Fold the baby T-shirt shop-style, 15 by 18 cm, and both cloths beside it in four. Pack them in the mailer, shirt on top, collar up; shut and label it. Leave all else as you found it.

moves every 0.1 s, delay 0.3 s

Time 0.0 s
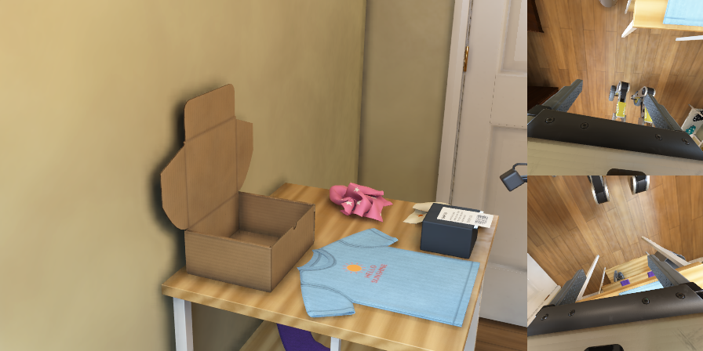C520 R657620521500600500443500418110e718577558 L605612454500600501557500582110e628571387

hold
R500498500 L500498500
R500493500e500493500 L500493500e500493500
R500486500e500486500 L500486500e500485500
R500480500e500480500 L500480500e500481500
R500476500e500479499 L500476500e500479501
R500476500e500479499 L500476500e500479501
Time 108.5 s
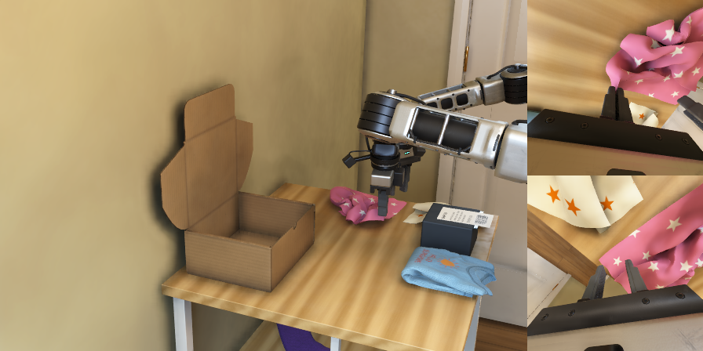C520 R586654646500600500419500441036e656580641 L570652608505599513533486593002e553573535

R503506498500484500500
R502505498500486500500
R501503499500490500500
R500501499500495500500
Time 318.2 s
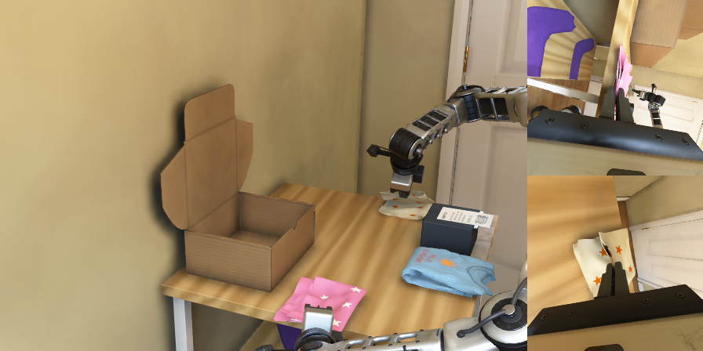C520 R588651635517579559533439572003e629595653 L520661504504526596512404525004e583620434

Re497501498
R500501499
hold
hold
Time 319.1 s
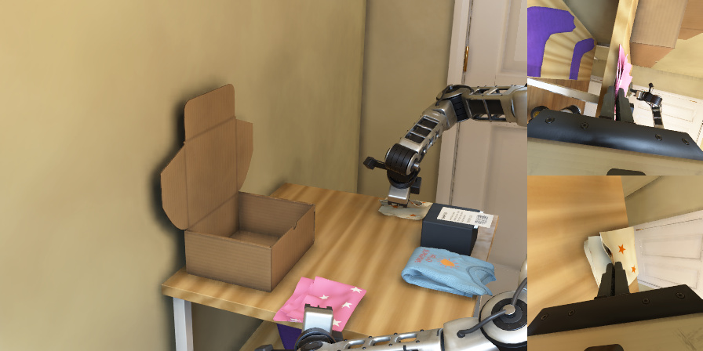C520 R587655632520574564531433568003e621594650 L520661504504526596512404526004e583620434

R498505495498500501510e496498498
R499501499499500501509e498494500
R501499502500500500507e499492501
R501497503e501493502
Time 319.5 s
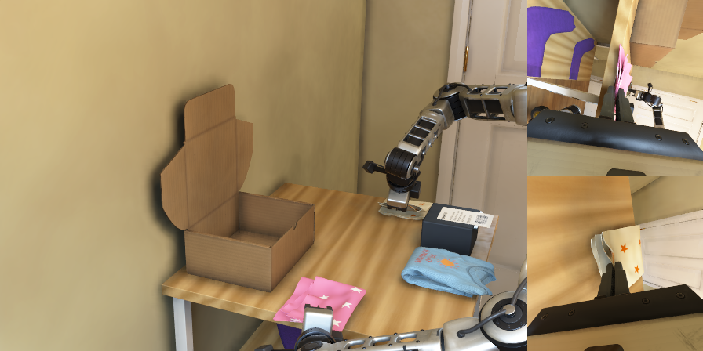C520 R586658630519576562531435569003e618592649 L520661504504526596512404525004e583620434

R501497502500500500503e501493502
R499497497e496493499
R496496491500500500503e490494495
R494492487e487493493
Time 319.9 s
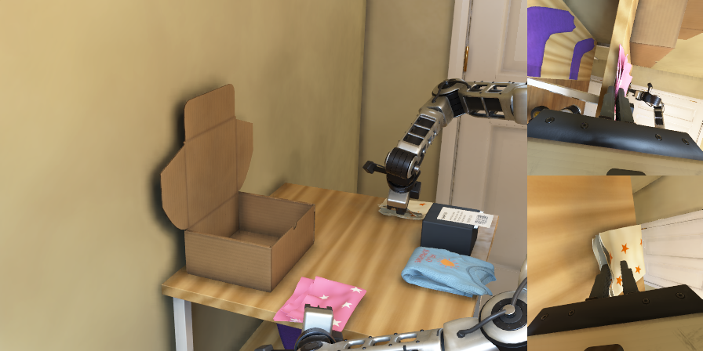C520 R586657630519576562532436570020e618590649 L520661504504526596512404525004e583620434

R495490488e487488493
R497493493
hold
hold
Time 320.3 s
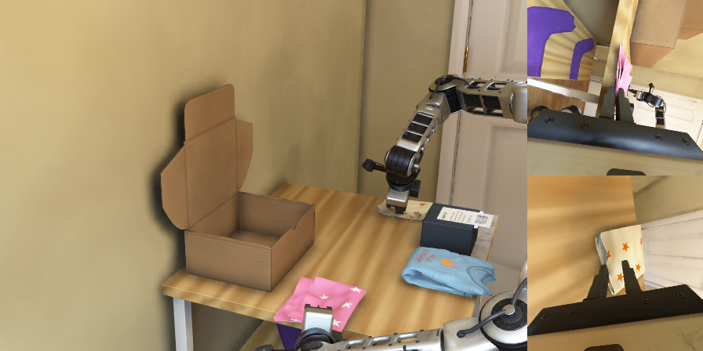C520 R585655627518576562532436570025e614587647 L520661504504526596512404525004e583620434

hold
R499494500497500502504e504491503
R499488499494499504510e509481508
R500484499490499506500e520483513
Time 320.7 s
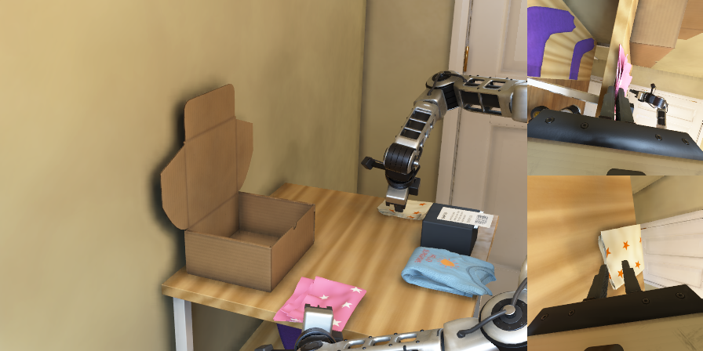C520 R584653625518576562532436570025e612585646 L520661504504526596512404525004e583620434

R501483500488498508500e531489517
R501486503487499509500e536491518
R502491504486500509504
R503494507486500509500
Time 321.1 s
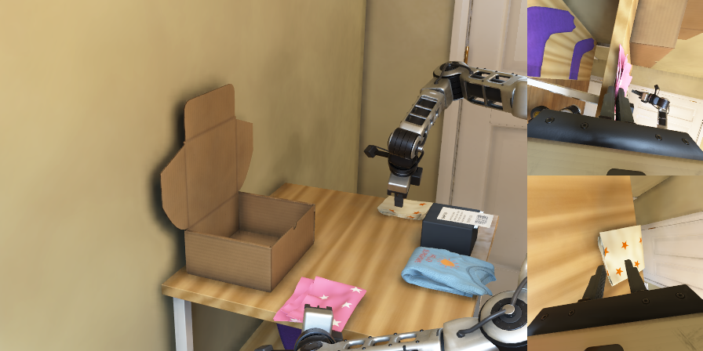C520 R584648625512584553535447577035e617579649 L520661504504526596512404525004e583620434

R505495510486499508500
R506495513486499508500
R507496515486500508504
R509497518486500508500
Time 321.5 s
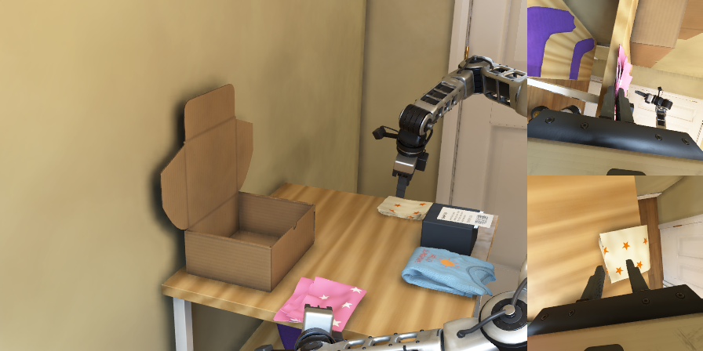C520 R585644627499594534540469586039e634577657 L520661504504526596512404525004e583620434

R510497520486500509500
R511497523486500509500
R512497524487500509500
R510499521489500507500
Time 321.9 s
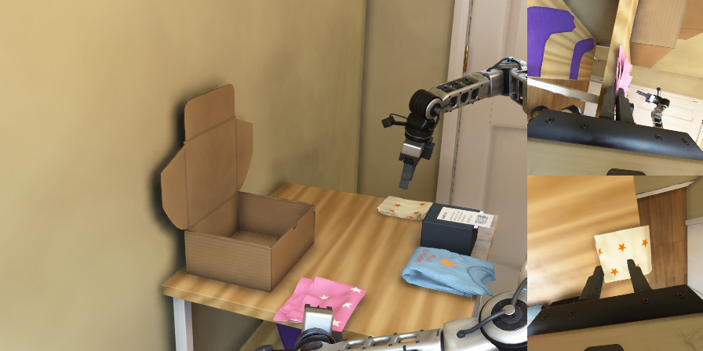C520 R589642634487598513542494591043e657579660 L520661504504526596512404525004e583620434

R508500516492499505503
R504500509
hold
hold
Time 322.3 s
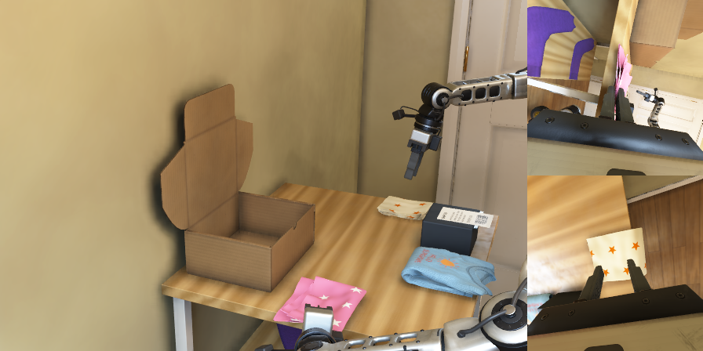C520 R593641644475597495541515590043e677582656 L520661504504526596512404525004e583620434

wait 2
R503500504497501501500 L500497500497500501500
R505500510494501503503 L500492501494500503500
R508501516491500506500 L501485502490500505500
R510503519488501508500e520509490 L501480504487500506500
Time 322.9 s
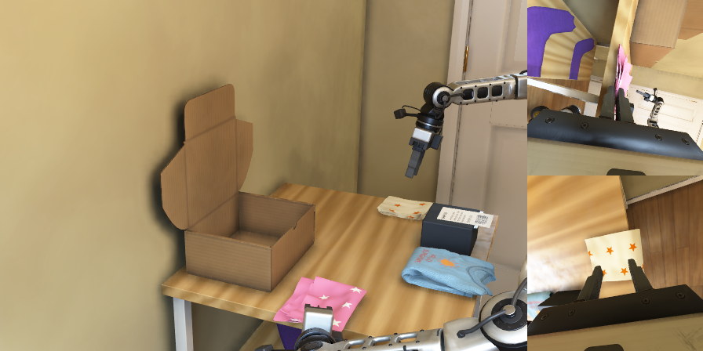C520 R594641645474596493540517590046e680582655 L520661504504526596512404525004e583620434

R511504520487501508500e517510491 L502477506485500506500
R509504518487501508500e513506493 L503476508485500506500
R509505516488501508500 L503475509486501507500
R509505515488501508504 L503474510487501506500
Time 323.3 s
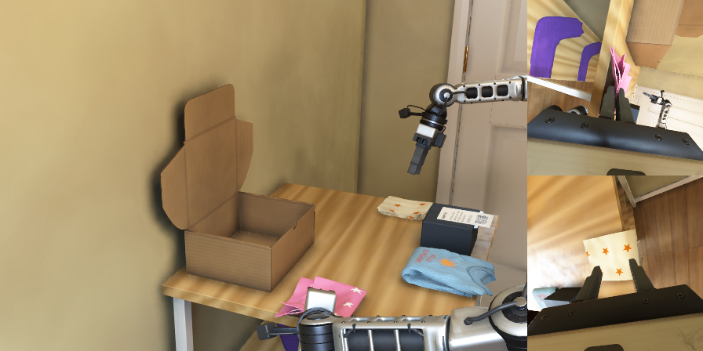C520 R597642651466592481540532586049e687584652 L521655505502540592518410539004e583614428

R507505513487501508500 L503474511488500505500
R506507512487501508500 L503474511490500505500
R507509511487501508500 L503474511491500504500
R507510510487501507500 L503475512491500503500
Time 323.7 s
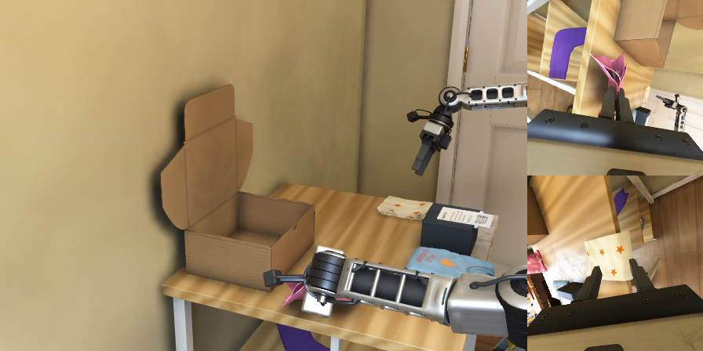C520 R601644659455582464535553577053e691587650 L522644509498559581526422557004e582604424

R507512508487501507500 L503474513491501504500
R506513507487502507503 L502474513491501504500
R504513505487502508500 L502474512492500503500
R503512503488501507500e478494511 L502474513494500503500
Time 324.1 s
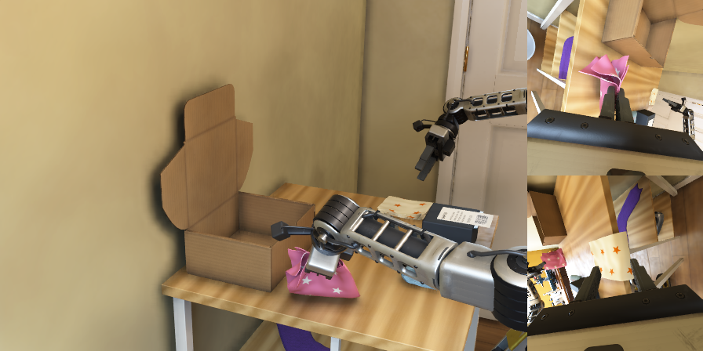C520 R605648664446567450529571564053e690589650 L523633514493570571530433568004e578598424

R501510501489501506500e468481515 L501476512495500503500
R499510498490501505500e460481515 L500479511496500502500
R497511496490501505500e456491512 L500480511496500501500
R496512494488501506500e454505508 L499478513496500502500
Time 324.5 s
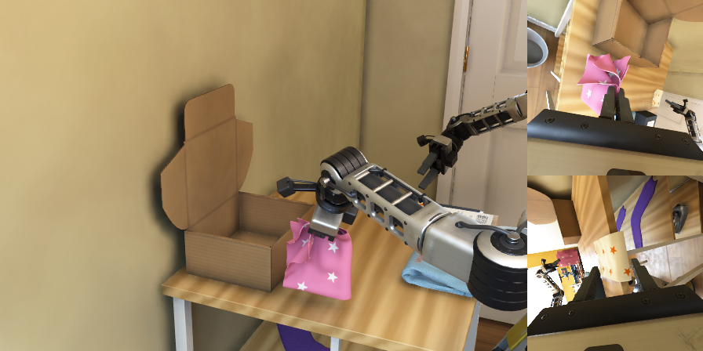C520 R607653666438550439522585548056e683589654 L524621520489577563534443575004e573593429

R494513491487501507500e457517504 L499477516496500502500
R493511489487501507500e467524500 L499477518496500502500
R493508487488502506500e480520497 L499479520496500502500
R490504483492501503500e495509498 L499479523497500502500
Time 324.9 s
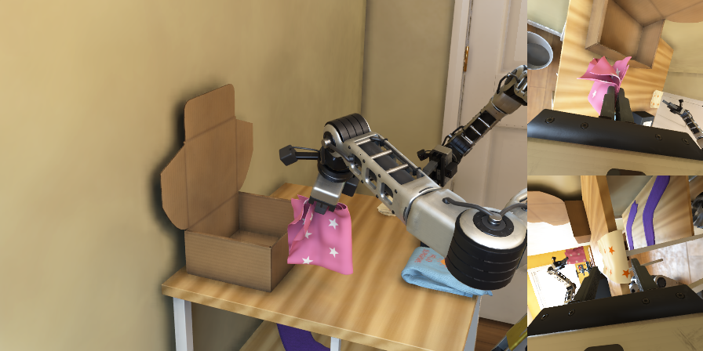C520 R606658665434534433515593533056e664585659 L524612525487581558535449579004e567589435

R486501482497500501500e504500500 L497481525498500501500
R487500484e506497501 L496483526498500501500
R490500488e504498501 L495486527498500501500
R494500494e504499500 L494491527498500501500
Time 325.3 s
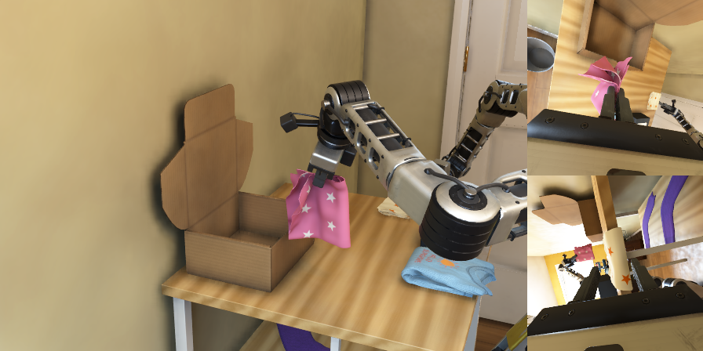C520 R602662658431517430507598516056e654593659 L524602534485583553537455581004e561583444

Re501500500 L492495527499500501500
L490498527
L488499528
L487499529
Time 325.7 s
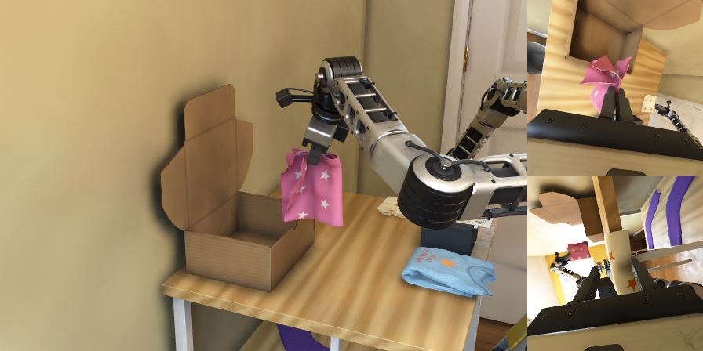C520 R598662653431517430507598516056e656592659 L521596546484585551537457583004e556578457

L485499528
L484499527
L484500526
L483502526
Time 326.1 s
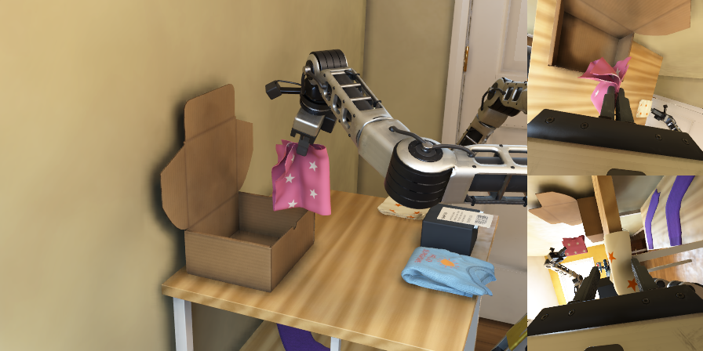C520 R598662653431517430507598516056e656592659 L516595558484585551537458583004e554576470

L481505526
L479509525
L480513523
L483515519
